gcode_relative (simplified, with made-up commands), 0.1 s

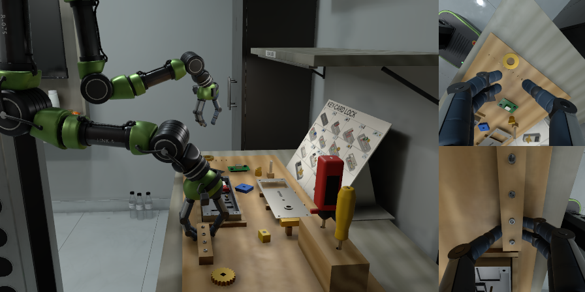R 443 -267 35, -1 0 -100, -99 -12 1, 23, tips 0 -20 144, 12 21 146, -12 19 146. L 472 356 168, -1 0 -100, 82 57 -1, 31, tips 0 25 146, 12 -23 147, -12 -23 147. Base. Camera 438 -1057 465, 5 96 -27, 100 -6 0

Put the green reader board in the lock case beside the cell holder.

T1 G91 G1 X-1.0 Y0.9 Z0.0 A0.0 B0.0 C0.0 S8.3
T2 G91 G1 X0.0 Y0.0 Z0.0 A0.0 B0.0 C0.0 S31.1
